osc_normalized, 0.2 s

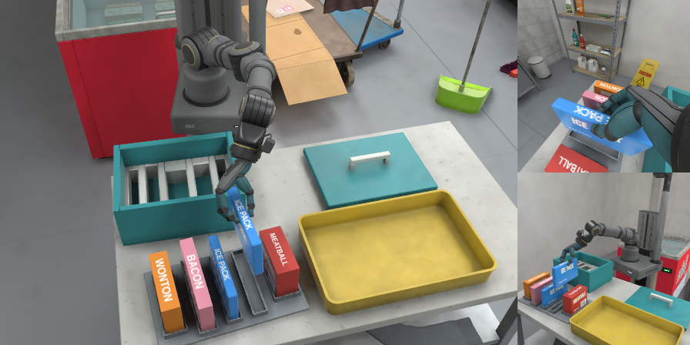R 706 140 224, 52 36 -78, 31 -92 -22, 18, tips 12 24 104, 18 54 105, 3 56 105. Base. Camera 1433 187 1072, -71 -1 -71, -1 100 0

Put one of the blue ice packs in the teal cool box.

[-0.263, -0.099, 0.069, 0.006, -0.017, -0.031, 0.91, 0.000, 0.000, 0.000, 0.000, 0.000, 0.000, 0.000, 0.000, 0.000, 0.000, 0.000, 0.000]
